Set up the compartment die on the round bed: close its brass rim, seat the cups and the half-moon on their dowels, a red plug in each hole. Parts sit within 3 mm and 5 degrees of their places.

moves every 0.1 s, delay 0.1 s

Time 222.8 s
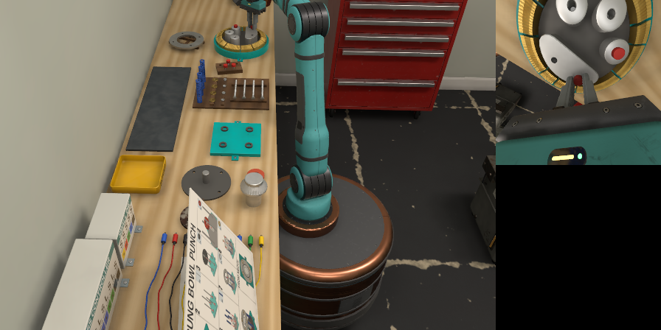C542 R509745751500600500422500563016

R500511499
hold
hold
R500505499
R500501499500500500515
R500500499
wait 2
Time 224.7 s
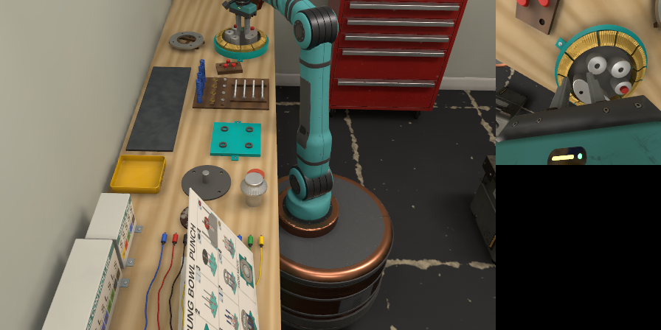C542 R498738725500600500422500563031

R470502432
R471507432
R473514437
R477521444
R483526460
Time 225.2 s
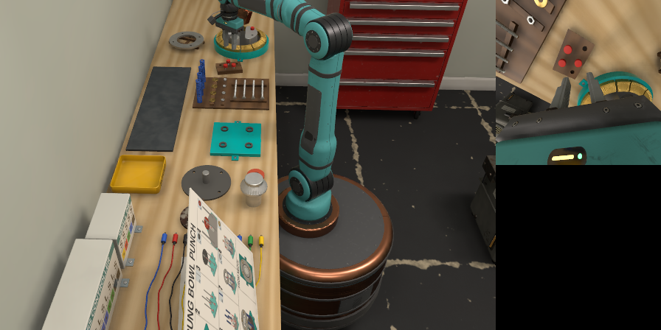C542 R485741696500600501422500563031

R490527476
R495523489
R499516496
R500508498500500501500
hold
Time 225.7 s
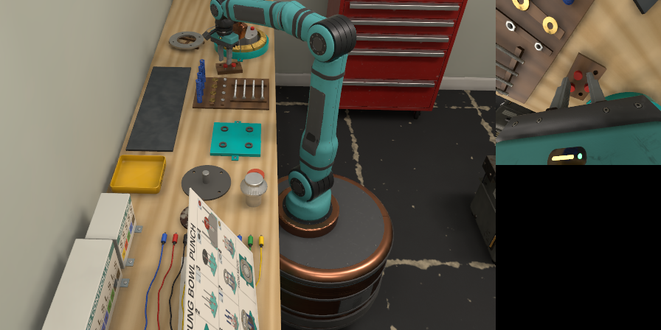C542 R482751688500600500422500563031

hold
hold
R501504499
R502508499
R502511499
R501509500
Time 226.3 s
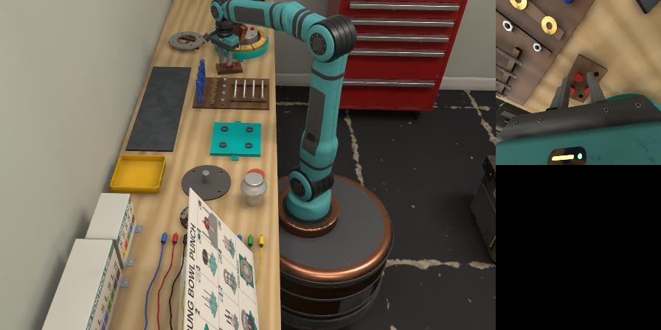C542 R482753688500600500422500563031

hold
hold
hold
R501499499500500500468
hold
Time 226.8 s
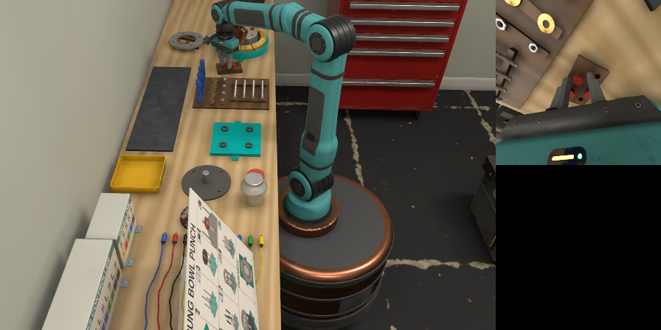C542 R482756688500600500422500563031

hold
hold
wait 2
R501491499
R501481499
R501463499
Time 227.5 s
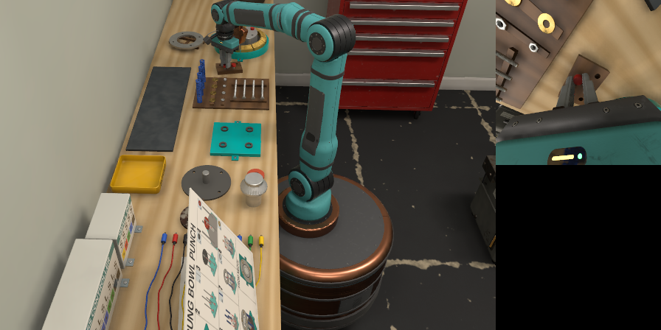C542 R482755688500600500422500563016

R503449503
R511446517
R521452535
R530467552
R536480562
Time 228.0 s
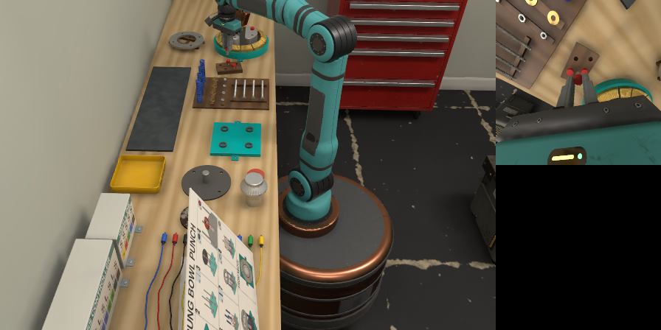C542 R485736693499600500422499563016

R539491567
R540497569
R540502568501500499500
R537506563
R530511551
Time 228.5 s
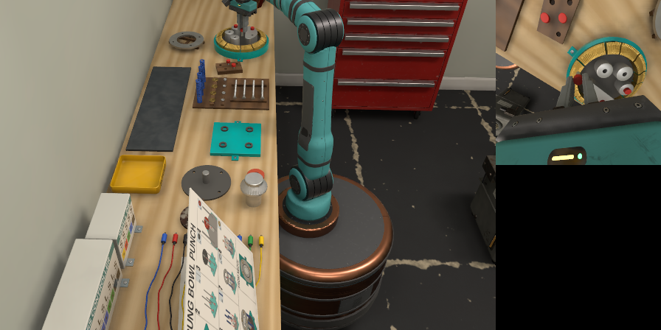C542 R501731722499600499422500563016

R522515537
R513516520
R506514508
R502508501
hold
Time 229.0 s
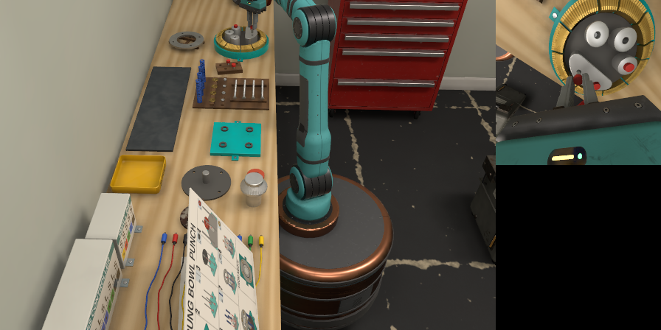C542 R509738738500600500422500563016

hold
hold
R500500499
R500502500
R500504500
R500506500
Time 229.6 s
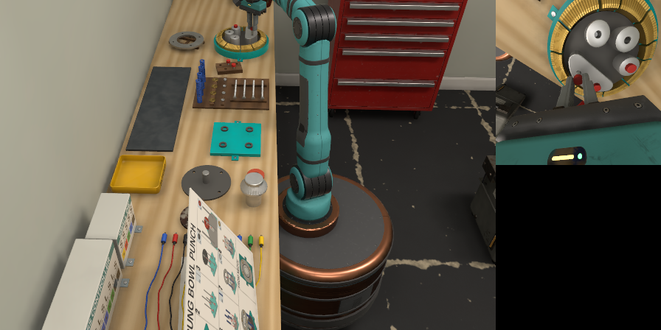C542 R509739738500600500422500563016

R500509499
R501513499
R501521499
R501525499
R500523499
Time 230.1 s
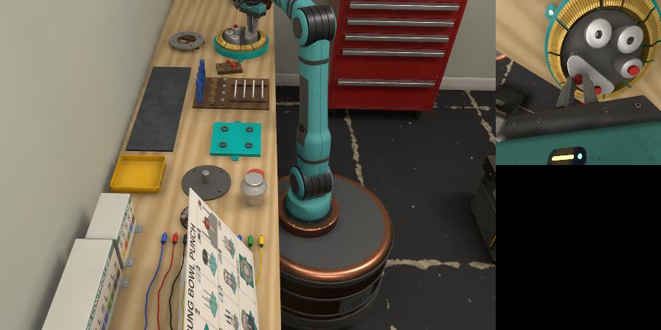C542 R509742738500600501422499563016

hold
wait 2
R500505499
R500500499500500500515
R500499499
hold
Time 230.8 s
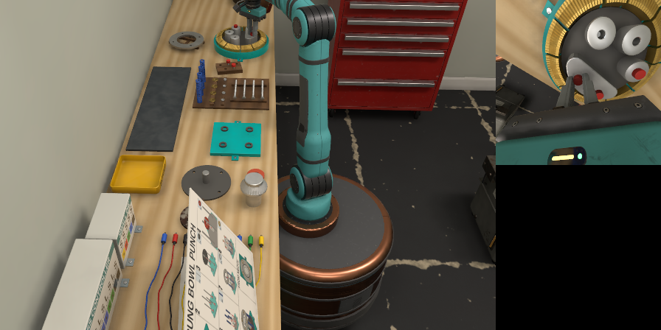C542 R509746738500600500422500563017

hold
R501498499
R501491499
R499484496
R492478485500501500500
R483477471500502500500
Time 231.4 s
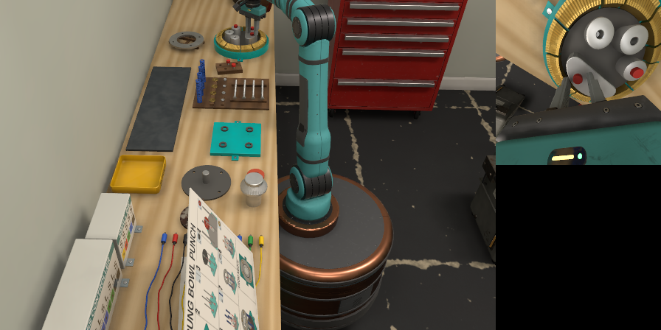C542 R509744738500600500422500563031

R473482453500504500500
R465488441500506500500
R460495434500507501500
R459500433500507501500
R462509436500506501500
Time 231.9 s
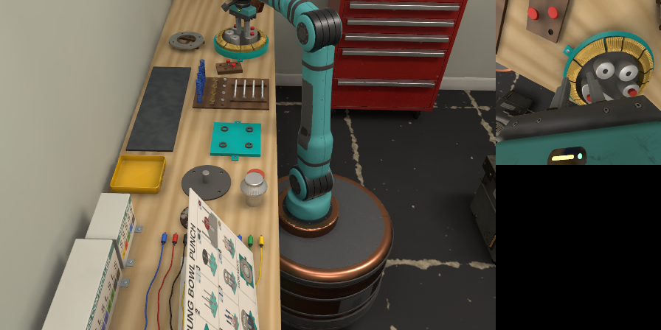C542 R497737719500600500426500567031

R466518442500505500500
R477527460
R488531478
R496528492
R499520498499500501500
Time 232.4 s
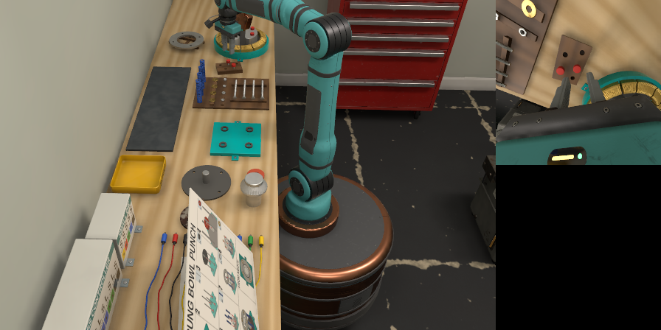C542 R484746697501600501431500572031

R500510499
hold
hold
hold
R501504498
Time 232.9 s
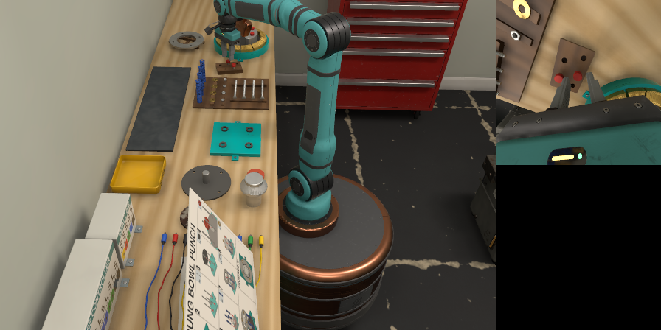C542 R484751697500600500431500572031

R502509498
R502511498
R502509499
R501505499
hold
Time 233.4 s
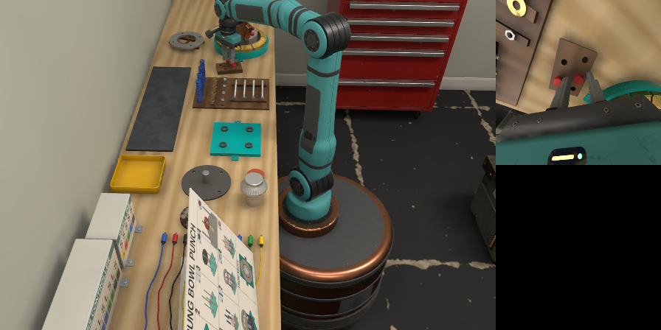C542 R484755697500600500431500572031

hold
R500499499501500500469
hold
hold
R501499499500500500500
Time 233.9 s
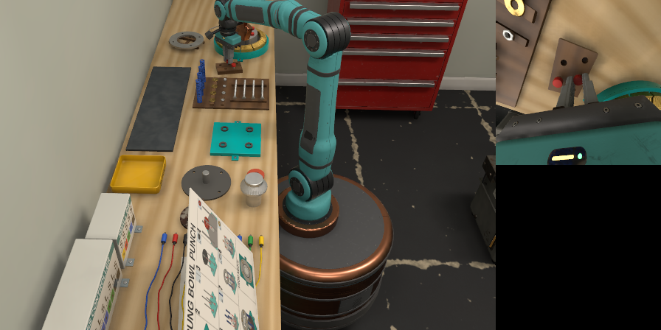C542 R484756697500600500431500572016

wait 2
R501491499
R500482499
R500465499
R501452500
R501447507
R501452519
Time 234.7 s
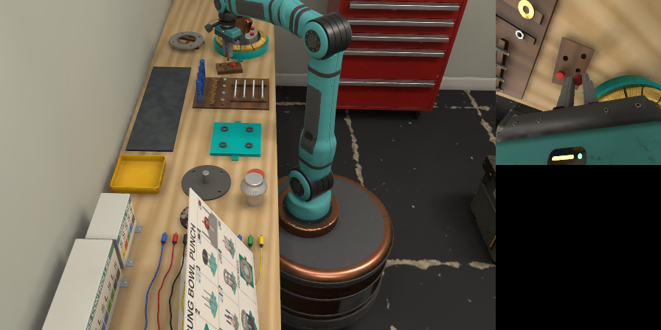C542 R484746697500600501431500572016

R501465540
R501478558
R501489571
R501496575
R501501574
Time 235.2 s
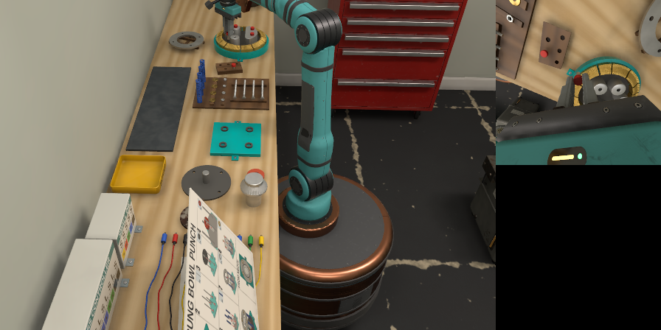C542 R484731715500600500431500572016

R501505568
R501511554
R501515538
R501515520
R501512507
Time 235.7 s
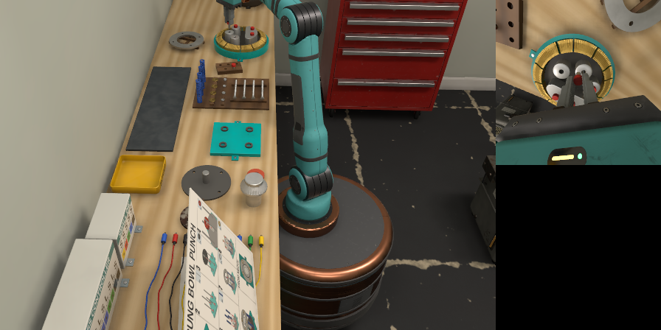C542 R484735743500600500431500572016

R501507501
hold
hold
hold
hold
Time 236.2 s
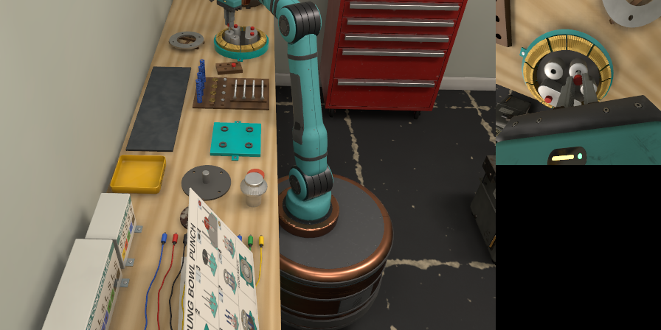C542 R484739745500600500431500572016

R500500498
R500502498
R500505498
R500507499
R500510499
R501513499
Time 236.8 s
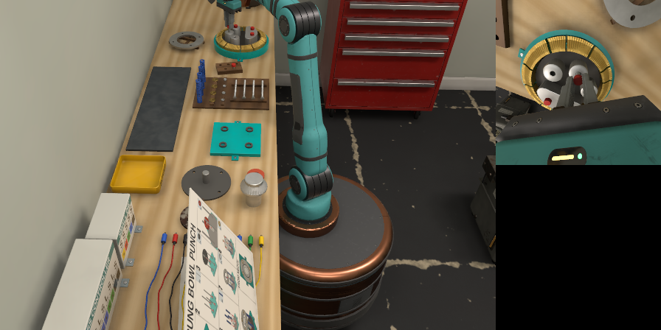C542 R484741745500600500431500572016

R501519499
R501523499
R500520499
hold
hold
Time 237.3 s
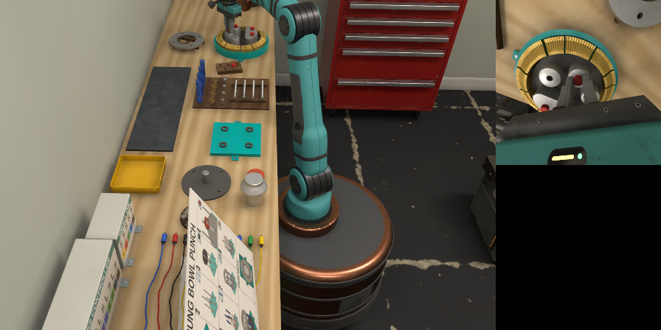C542 R484746745500600500431500572016

hold
R500505499
R500501499500500500515
R500500499
R500500499500500500500
hold
R501499498
R501493498
R501486497
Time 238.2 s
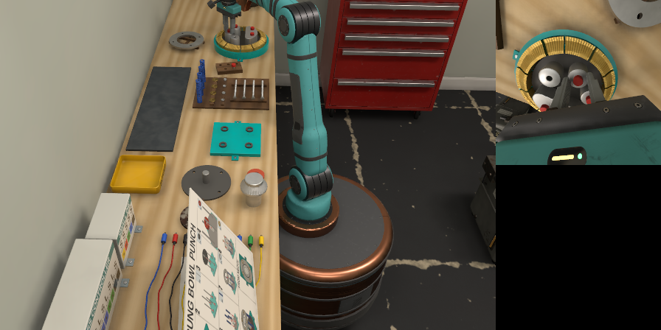C542 R484746745500600500431500572031

R502479487
R503477474
R505481455
R506487440
R507492430
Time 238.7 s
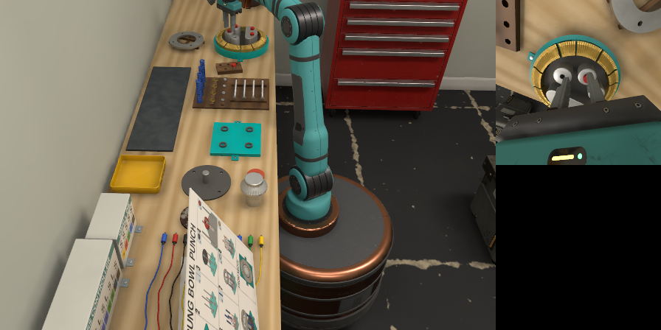C542 R485739738500600500431500572031

R508496426
R508500426
R508505427
R507513432
R507521441
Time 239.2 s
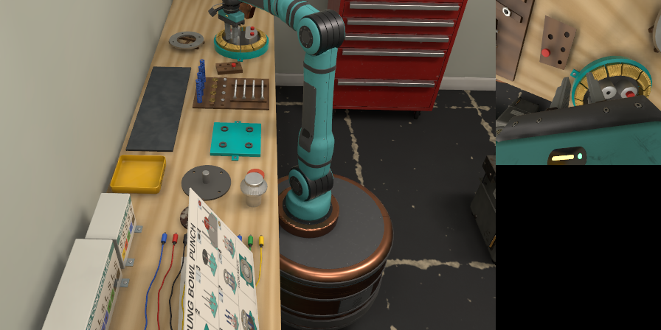C542 R488738706500600501431500572031

R505527459
R503528475
R501523489
R501516496
R501508499
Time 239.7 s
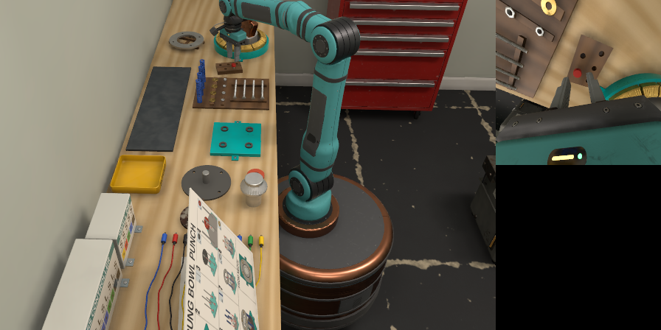C542 R490749689500600500431500572031

R501502499
hold
hold
R501504499
R501508498
R501511498
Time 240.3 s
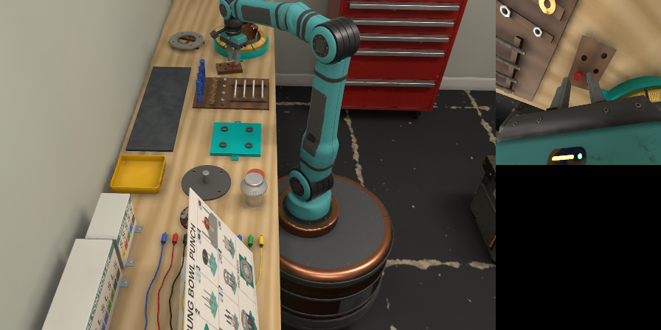C542 R490752689500600500431500572031

R501509498
R500505499
hold
hold
R501499499500500500469
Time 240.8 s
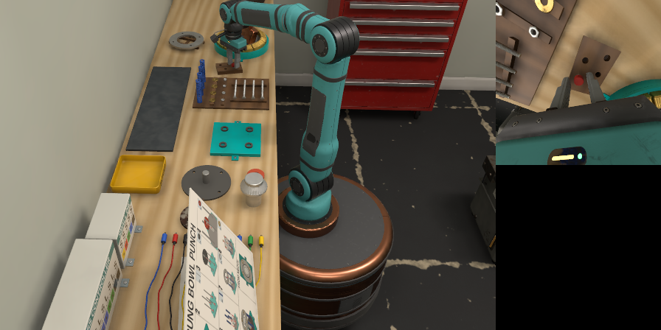C542 R490756689500600500431500572031

hold
hold
hold
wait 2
R500491499
R500480499
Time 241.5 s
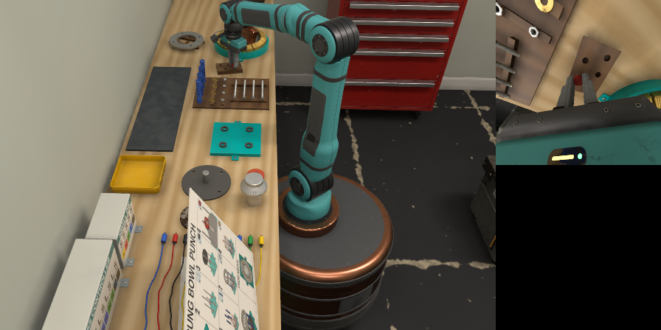C542 R490756689500600500431500572016

R501461500
R501447505
R501444522
R501451542
R502468562
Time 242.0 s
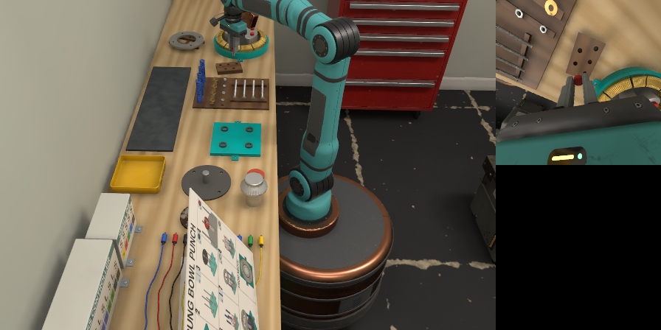C542 R490737693500600500431500572016

R502483573
R502496577
R502503575
R502510561
R502515544
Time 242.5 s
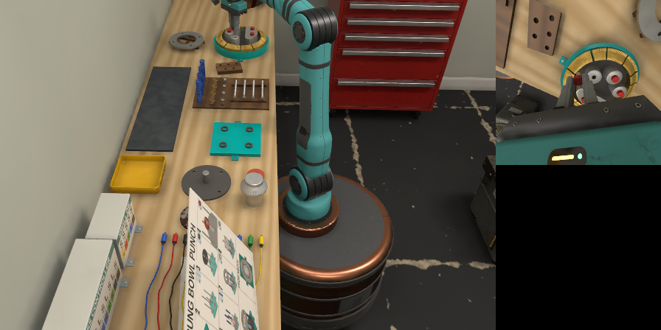C542 R490732725500600499431501572016

R502517523
R501514509
R501509502
hold
R501500499
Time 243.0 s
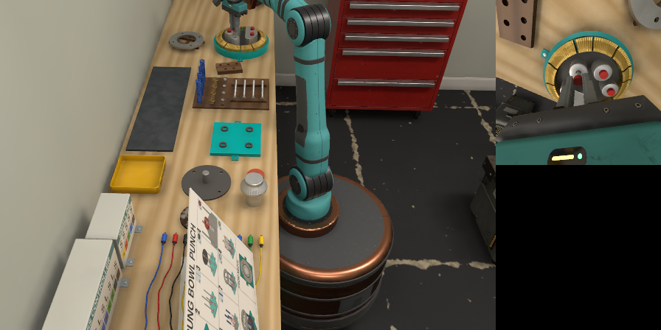C542 R490739734500600500431500572016

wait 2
R500500498
R500502498501500501500
R500504498
R500506499
R500509499
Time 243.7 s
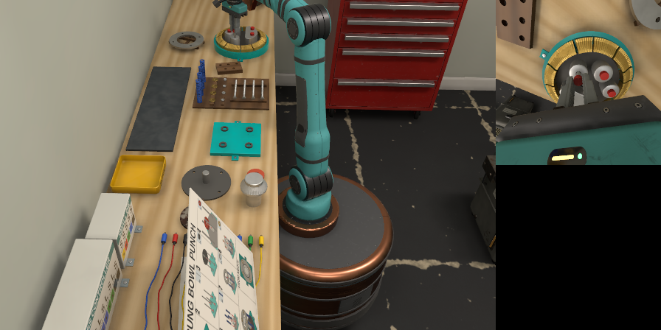C542 R490740733500600500431499572016

R501513499
R501519499
R501524499
R500522499
hold
